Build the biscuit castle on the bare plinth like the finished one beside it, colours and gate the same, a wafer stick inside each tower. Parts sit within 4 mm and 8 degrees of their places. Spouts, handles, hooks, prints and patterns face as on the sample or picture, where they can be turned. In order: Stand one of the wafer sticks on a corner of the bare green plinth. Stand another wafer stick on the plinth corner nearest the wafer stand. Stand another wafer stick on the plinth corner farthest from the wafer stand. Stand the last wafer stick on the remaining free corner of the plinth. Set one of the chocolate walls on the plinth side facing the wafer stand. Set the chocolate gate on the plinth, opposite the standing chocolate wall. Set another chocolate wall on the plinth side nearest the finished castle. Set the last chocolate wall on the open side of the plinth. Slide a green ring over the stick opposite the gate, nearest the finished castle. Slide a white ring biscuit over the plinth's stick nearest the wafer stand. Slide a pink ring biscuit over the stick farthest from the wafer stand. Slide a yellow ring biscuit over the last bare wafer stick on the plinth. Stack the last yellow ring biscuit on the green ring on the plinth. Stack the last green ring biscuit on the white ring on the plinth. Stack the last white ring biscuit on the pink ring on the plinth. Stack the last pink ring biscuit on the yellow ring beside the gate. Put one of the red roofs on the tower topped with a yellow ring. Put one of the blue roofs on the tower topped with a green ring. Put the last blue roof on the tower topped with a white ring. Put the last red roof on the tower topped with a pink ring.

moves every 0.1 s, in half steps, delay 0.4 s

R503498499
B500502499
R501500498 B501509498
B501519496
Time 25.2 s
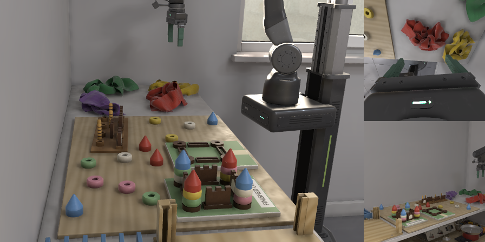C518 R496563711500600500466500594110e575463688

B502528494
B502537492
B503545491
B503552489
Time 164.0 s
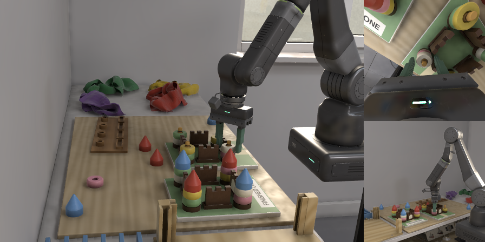C518 R538613546500600500418500557051e581473551

R422454464
R406480455
R399500452
R399510452
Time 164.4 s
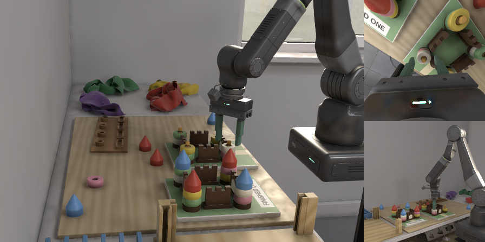C518 R536606545500600500418500557051e586470554

R400514454
R400516454
R401516452
R401514452
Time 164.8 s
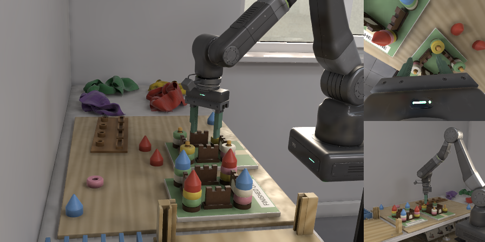C518 R517600536501600500418500557061e579474550

R401514452
R400516454
R400516454
R402516455
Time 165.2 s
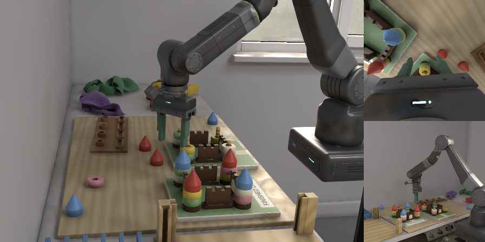C518 R496603525501600500418501557061e565486543

R405518457
R413522460
R429524468
R447526476
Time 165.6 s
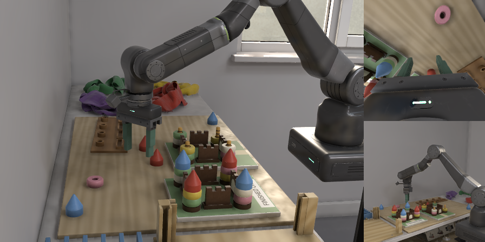C518 R474607515501600500418501557061e551502537

R467524485
R485522493
R496512498
hold
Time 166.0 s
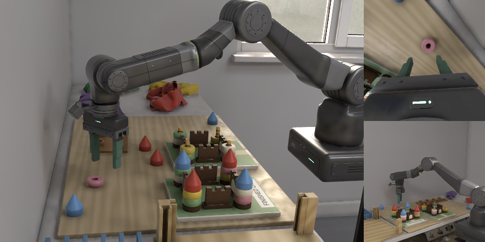C518 R456612507501600500418501557061e540523531

hold
hold
hold
R501498503
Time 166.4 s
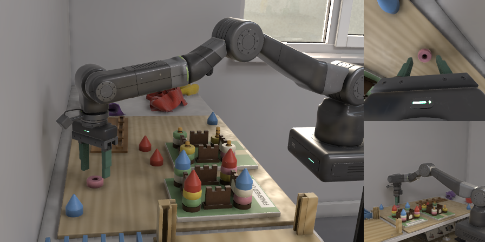C518 R451617504501600500418500557061e537533530

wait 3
R503514503
R503530503
R501534503
R501524503
R501512503
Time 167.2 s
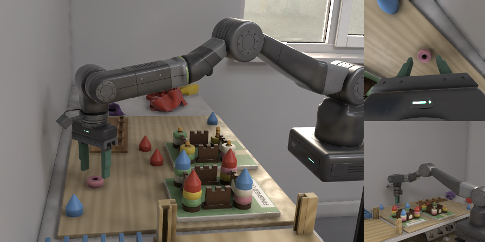C518 R451617504500600500418500557061e537533530

hold
R502498501
R502496501500500500477
hold
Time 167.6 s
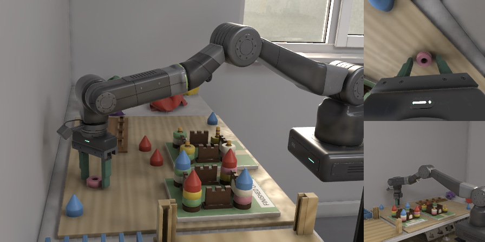C518 R451623505500600500418500557061e536536530

hold
hold
hold
hold
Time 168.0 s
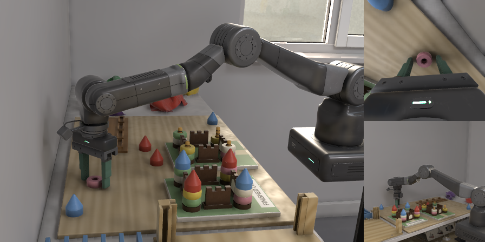C518 R451623505500600500418500557060e536536529

R505480504
R509458509
R527438523
R549432542
R568440558
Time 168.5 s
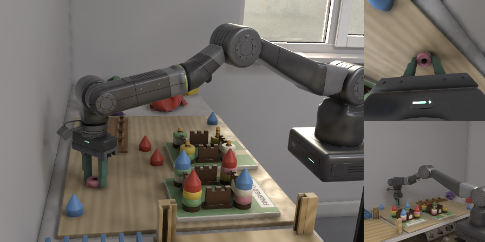C518 R451623505500600500418500557040e536536529

R579456567
R586472572500500500500
R587478575
R587484575
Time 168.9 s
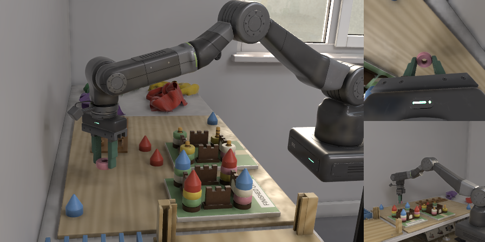C518 R458611511500600500418500557040e540521533

R587486575
R588486573
R587484575
R588486573
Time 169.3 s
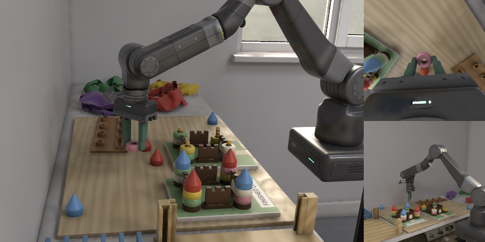C518 R473606524499600500418500557040e551499542

R587486575
R588486573
R588486573
R588486573
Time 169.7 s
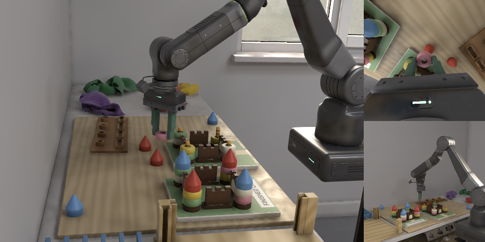C518 R494603541500600500418500557040e562485550

R585488574
R580492570
R573498562
R561506550
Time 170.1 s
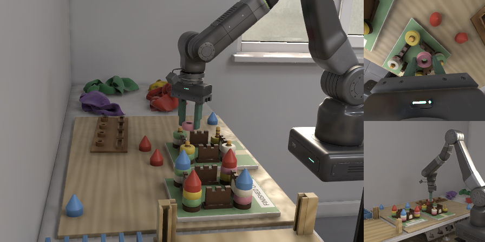C518 R512600557500600500418500557040e574475559

R547512537
R529518522
R515520511
R505514504
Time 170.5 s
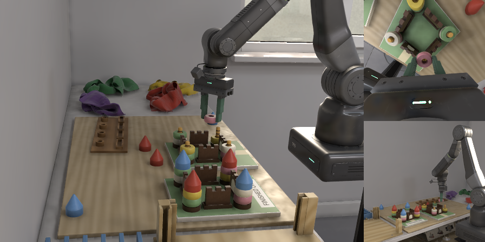C518 R528599571500600499418500557040e585468566

hold
hold
hold
hold
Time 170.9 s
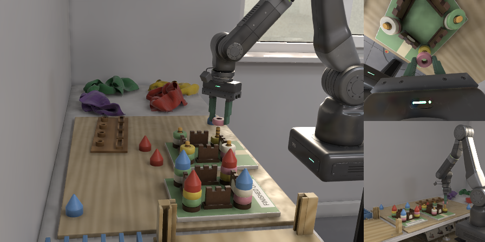C518 R534603575500600500418500557040e586468568

hold
R501500498
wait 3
R500508500
R500520500
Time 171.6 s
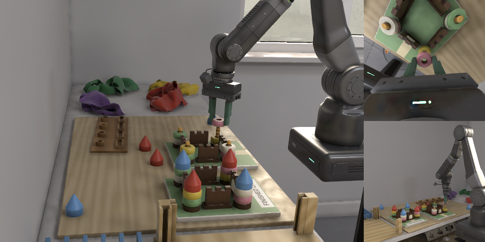C518 R533603575500600500418500557040e585468568

R500532500
R502538501
R502534501
R502526501500500500512
R502514501
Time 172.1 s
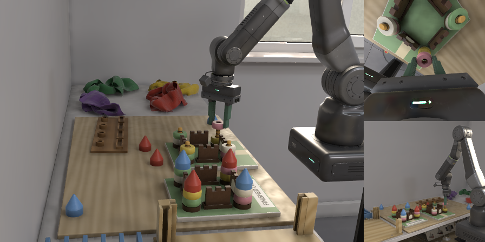C518 R533606575500600500418500557040e583469568

hold
hold
hold
hold
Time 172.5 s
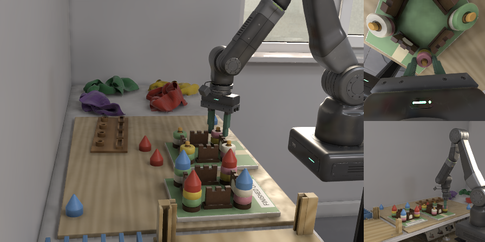C518 R533613575500600500418500557040e576472567

R500480500
R497460497500500500506
R478448481
R453446463
R431458449
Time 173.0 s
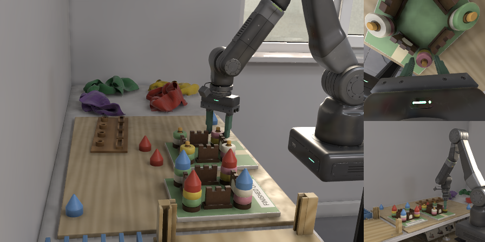C518 R533613575500600500418500557052e576473567

R419474441
R415488437
R413494436
R415500437
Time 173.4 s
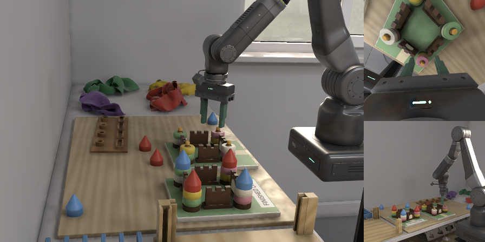C518 R526602570500600500418500557058e582470566

R416506438
R423512443
R435516450
R449524462
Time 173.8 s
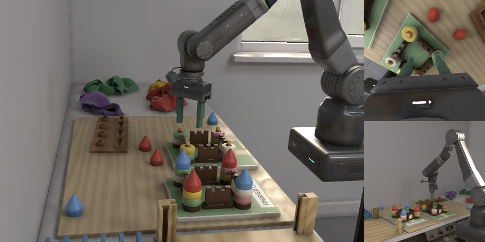C518 R508600556501600500418500557058e574475560

R462532472
R478532486
R492526494
R501514498
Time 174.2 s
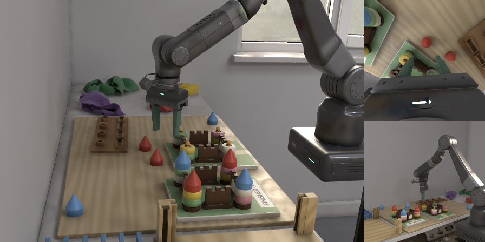C518 R492603545501600500418500557058e563484553

hold
R502500501
hold
R501502503
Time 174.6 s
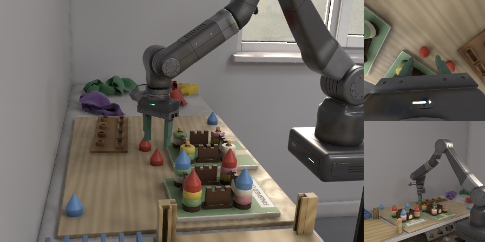C518 R488609542501600500418500557058e557490550

R502516501
R504534502
R502550501
R502554501
R502546501
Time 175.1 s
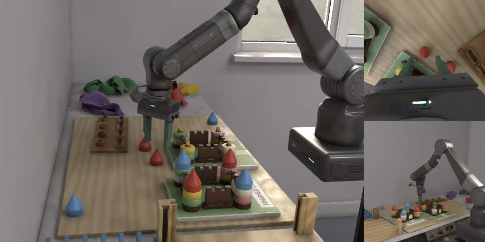C518 R488610542500600500418500557058e557490550

R502530501
R502512501
hold
R502498501
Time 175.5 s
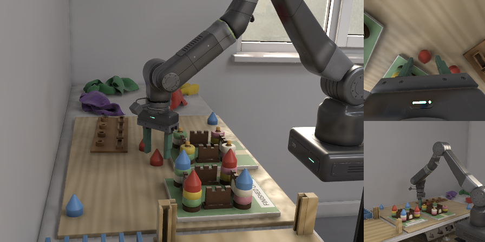C518 R488620542500600500418500557058e552495548

R502500501500500500478
hold
hold
hold
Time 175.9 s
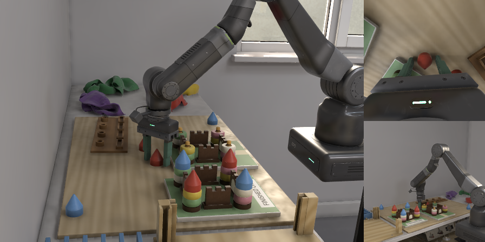C518 R488624542500600500418500557058e551497548

hold
hold
hold
hold
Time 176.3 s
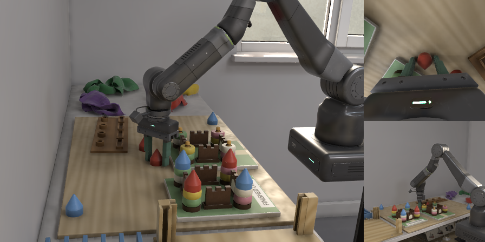C518 R488624542500600500418500557039e550497548

R502482501
R504462502
R511438501
R520424500
R538420498
R557426495
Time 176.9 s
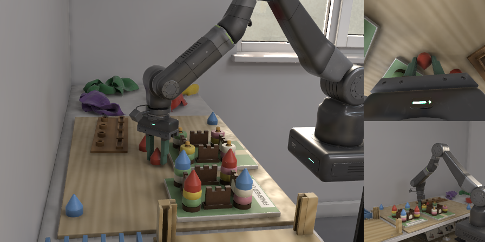C518 R488622542500600500418500557037e551497548

R569446494
R570468497
R559488496500500500500
R546500497
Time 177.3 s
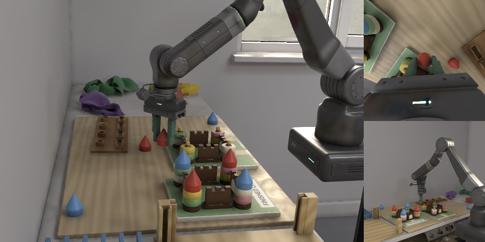C518 R494607541500600500418500557037e560487550

R527512499
R513516501
R504512500
hold
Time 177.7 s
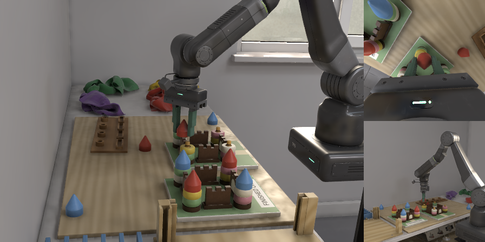C518 R507601540500600500418500557037e572478552

hold
hold
hold
R501508503
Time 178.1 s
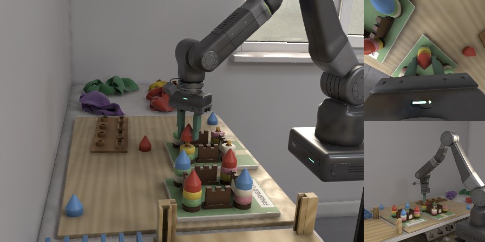C518 R509604540500600500418500557037e572478551

R500518504
R501524503
R502522501500500500511
R502514501
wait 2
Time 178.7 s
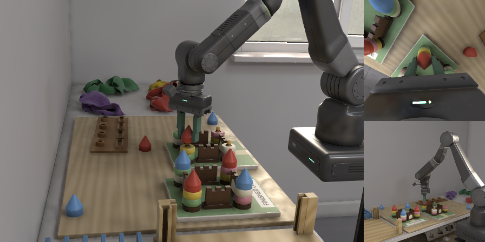C518 R509605540500600500418500557037e571479551

hold
hold
R502480501
R502458501500500500510
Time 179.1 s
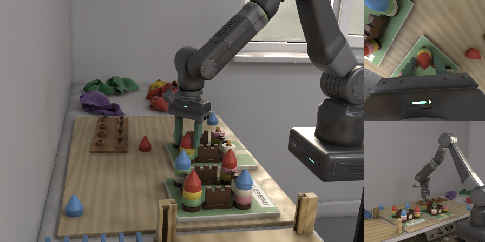C518 R509609540500600500418500557048e569480550

R504430506
R507414514
R510410535
R515422559
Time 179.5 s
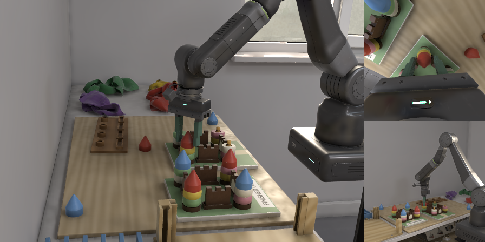C518 R509606540500600500418500557048e570480550

R521448584
R526476598
R530500604
R528514603
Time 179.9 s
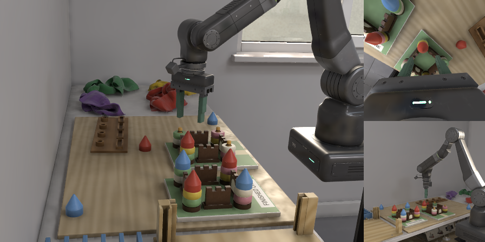C518 R510589545500600500418500557058e580473556

R528522603
R528524603
R528524603
R527524600
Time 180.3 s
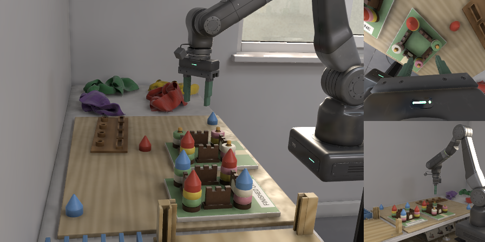C518 R515585566500600500418500557058e587468565

R527524600
R528524603
R528524603
R527524600
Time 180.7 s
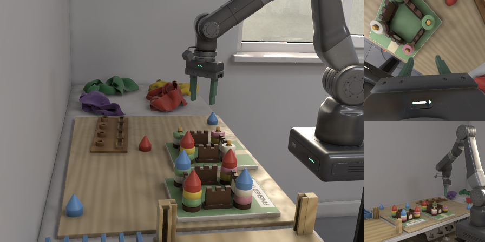C518 R521590588500600499418500557058e586467573

R527526600
R527528600
R526528593
R524530583
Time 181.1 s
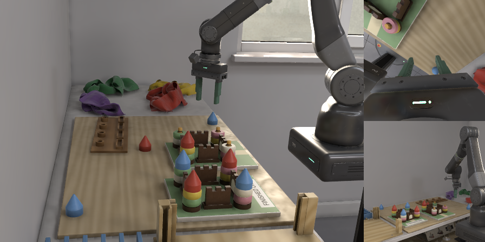C518 R526596609500600499418501557058e584469582

R518530567
R514530551
R510528531
R505524513
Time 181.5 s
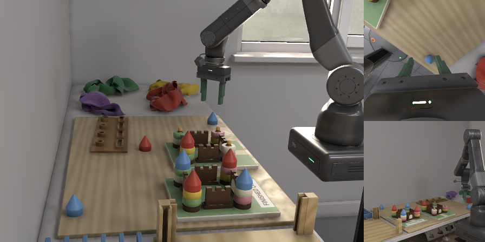C518 R532602630500600499418501557058e580472593

R503514503
hold
hold
hold
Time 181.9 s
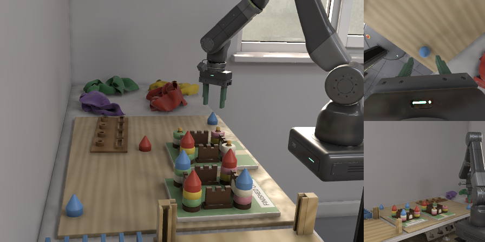C518 R534609640500600500418501557058e576476601

hold
hold
R502498496
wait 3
R503516497
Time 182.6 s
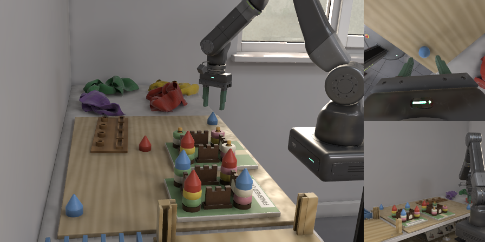C518 R534610640500600500418500557058e574477602

R503536497
R503552499
R501556498
R501546498
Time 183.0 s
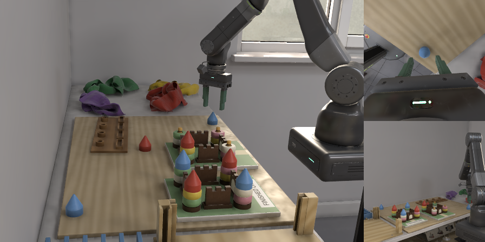C518 R534610640500600500418500557058e574477602

R501528498
R503512499
hold
hold
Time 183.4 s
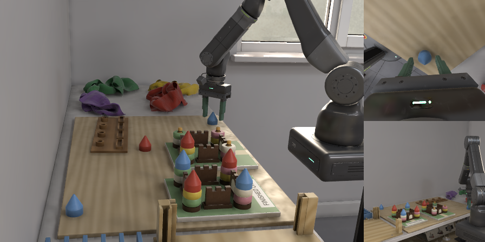C518 R534621640500600500418500557058e568482605

R501498498500500500478
hold
hold
hold
hold
